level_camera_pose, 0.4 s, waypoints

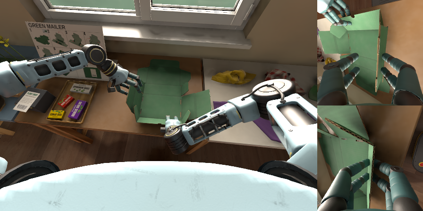R 63 620 225, 1 82 57, -2 57 -82, 0, tips 18 -6 130, 19 8 130, -19 6 130, -19 -8 129. L -118 508 357, 49 87 -5, -86 50 8, 50, tips 19 33 131, 19 -33 131, -19 -33 131, -19 34 131. Base. Head 0 62. Camera 1444, 0 88 47, 100 0 0
R516655306501582557498557418000t500500500i500500500m500500500r500500500 L471627339549587495414550508050t500500500i500500500m500500500r500500500 B500500500 E500500

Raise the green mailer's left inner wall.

Rt499510495i501484492m501480487r501519489 L485625338550587495414550509050t499499499m500499500r500499500 E499500
